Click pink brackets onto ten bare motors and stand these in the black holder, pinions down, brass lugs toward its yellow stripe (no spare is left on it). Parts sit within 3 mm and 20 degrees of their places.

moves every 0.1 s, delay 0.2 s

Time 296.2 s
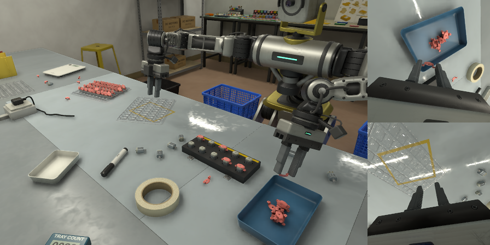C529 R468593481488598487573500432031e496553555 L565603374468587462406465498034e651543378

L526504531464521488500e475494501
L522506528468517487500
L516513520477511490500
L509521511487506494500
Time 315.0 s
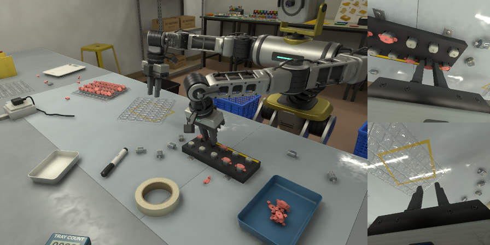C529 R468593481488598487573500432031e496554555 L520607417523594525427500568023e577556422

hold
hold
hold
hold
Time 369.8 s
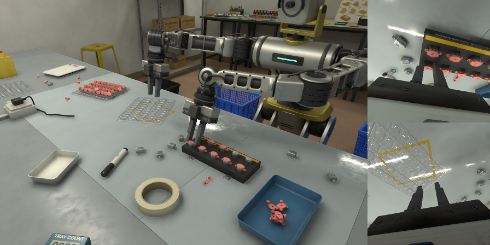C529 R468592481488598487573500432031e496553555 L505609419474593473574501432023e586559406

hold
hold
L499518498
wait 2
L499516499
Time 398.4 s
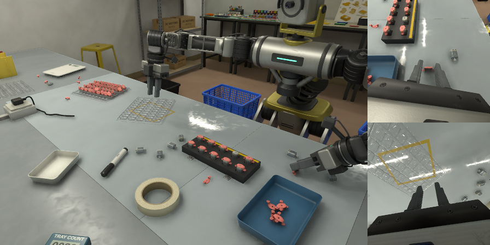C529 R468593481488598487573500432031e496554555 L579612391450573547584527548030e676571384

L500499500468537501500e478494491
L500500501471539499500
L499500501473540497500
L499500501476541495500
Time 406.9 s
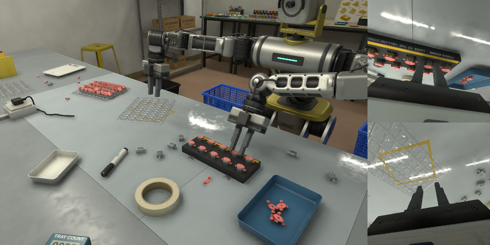C529 R468592481488598487573500432031e496554555 L538609403464585462573500432023e615548384

L500510499
L500505500
L501500500
L501496501e500494501
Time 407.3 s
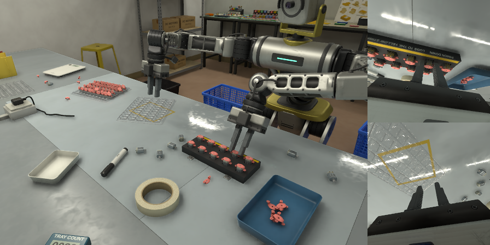C529 R468593481488598487573500432031e496554555 L538609403465586463573500432023e615548383

L501494501
L500495501
L500498500
hold
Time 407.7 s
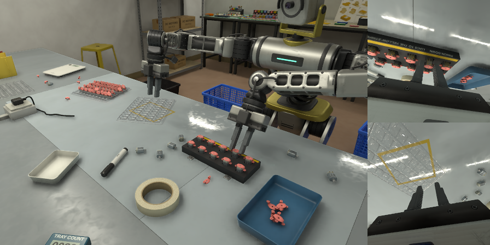C529 R468593481488598487573500432031e496554555 L538607403466587463573500432023e615546384

hold
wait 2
L500501500
L500503500
L501505500
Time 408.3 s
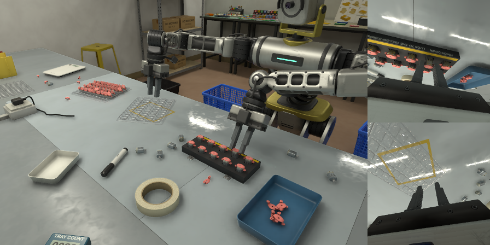C529 R468593481488598487573500432031e496554555 L538607403466587463573500432023e615546384

L500505501
hold
hold
L501500500
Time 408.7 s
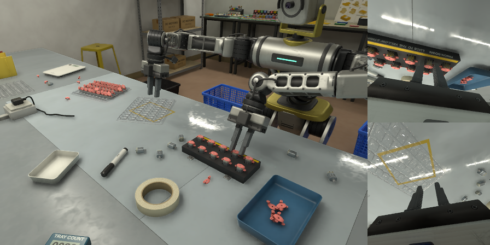C529 R468593481488598487573500432031e496554555 L538609403466587463573500432023e615547384

hold
hold
L500500500500500500510
L500500500500500500508
hold
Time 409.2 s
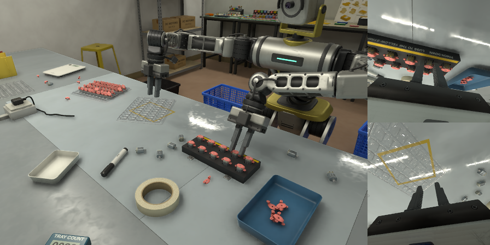C529 R468593481488598487573500432031e496554555 L538609403466587463573500432032e615547384

hold
L500500500
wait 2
L500498500
L500495500
L501488500
L505482498
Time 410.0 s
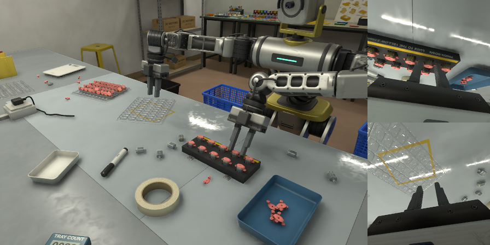C529 R468593481488598487573500432031e496554555 L538608403466587463573500432031e615547384

L514478493
L525478489
L537481484e541489490
L545485480e551492490
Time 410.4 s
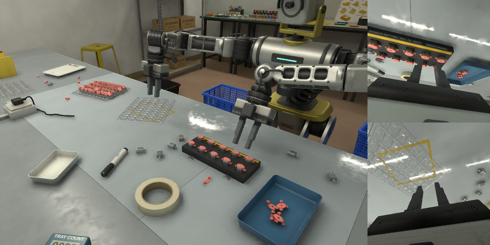C529 R468593481488598487573500432031e496554555 L544599401466586463573500432031e623543382

L547488479e555497492
L544490481e552501496
L532493486
L520496491
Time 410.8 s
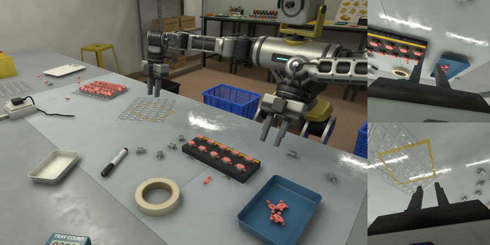C529 R468593481488598487573500432031e496554555 L563594392465586464573500432031e645541378

L509498496
hold
hold
hold
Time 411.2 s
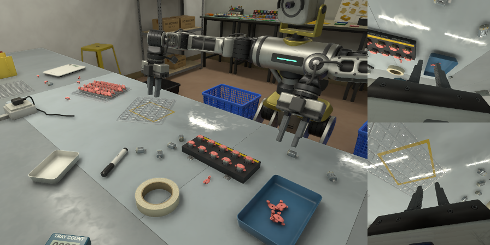C529 R468593481488598487573500432031e496554555 L568592390466587464573500432031e652542378

hold
hold
hold
hold
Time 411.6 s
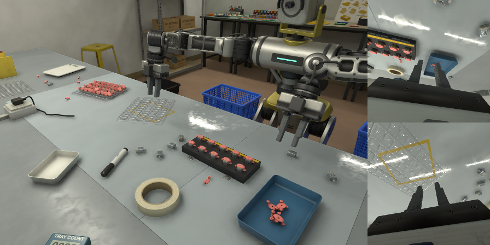C529 R468593481488598487573500432031e496554555 L568592390466587463573500432031e652542378

hold
hold
hold
hold
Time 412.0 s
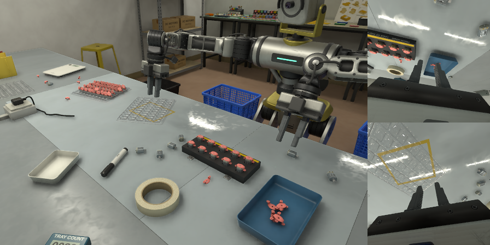C529 R468593481488598487573500432031e496554555 L568592390466587463573500432031e652542378

done
